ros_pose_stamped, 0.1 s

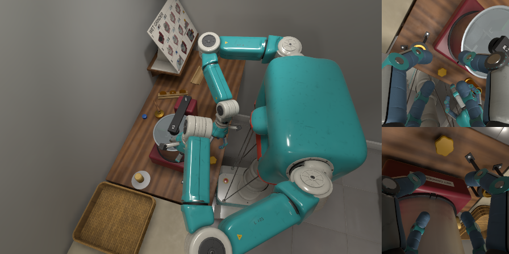R 302 10 1022, 20 21 -96, 52 80 29, 65, tips 0 -39 123, 39 0 123, 0 39 123, -39 0 123. L 412 150 1199, 29 -10 -95, 89 -33 31, 46, tips 0 30 123, 30 0 123, 0 -30 123, -30 0 123. Base. Camera 305 456 1885, 11 -51 -85, -99 -13 -5
right_pose: {position: {x: 0.3021, y: 0.0104, z: 1.0220}, orientation: {x: 0.285, y: 0.947, z: 0.132, w: 0.068}}
right_gripper: {position: 0.0653}
right_thumb: {thumb_x: 0.0000, thumb_y: -0.0394, thumb_z: 0.1233}
right_index: {index_x: 0.0391, index_y: 0.0000, index_z: 0.1228}
right_middle: {middle_x: 0.0000, middle_y: 0.0392, middle_z: 0.1230}
right_ring: {ring_x: -0.0392, ring_y: 0.0000, ring_z: 0.1227}
left_pose: {position: {x: 0.4117, y: 0.1496, z: 1.1991}, orientation: {x: 0.809, y: 0.567, z: 0.092, w: 0.126}}
left_gripper: {position: 0.0460}
left_thumb: {thumb_x: 0.0000, thumb_y: 0.0298, thumb_z: 0.1229}
left_index: {index_x: 0.0296, index_y: 0.0000, index_z: 0.1232}
left_middle: {middle_x: 0.0000, middle_y: -0.0296, middle_z: 0.1229}
left_ring: {ring_x: -0.0299, ring_y: 0.0000, ring_z: 0.1230}
base: {forward: 0.0000, left: 0.0000, turn_left: 0.000}

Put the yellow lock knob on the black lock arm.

right_pose: {position: {x: 0.2944, y: 0.0162, z: 0.9856}, orientation: {x: 0.142, y: 0.982, z: 0.105, w: 0.073}}
right_gripper: {position: 0.0654}
right_index: {index_x: 0.0394, index_y: 0.0000, index_z: 0.1228}
right_ring: {ring_x: -0.0389, ring_y: 0.0000, ring_z: 0.1227}
left_pose: {position: {x: 0.4121, y: 0.1498, z: 1.1994}, orientation: {x: 0.809, y: 0.567, z: 0.093, w: 0.126}}
left_gripper: {position: 0.0458}
left_thumb: {thumb_x: 0.0000, thumb_y: 0.0299, thumb_z: 0.1227}
left_index: {index_x: 0.0297, index_y: 0.0000, index_z: 0.1230}
left_middle: {middle_x: 0.0000, middle_y: -0.0299, middle_z: 0.1226}
left_ring: {ring_x: -0.0296, ring_y: 0.0000, ring_z: 0.1229}
base: {forward: 0.0002, left: 0.0000, turn_left: 0.000}
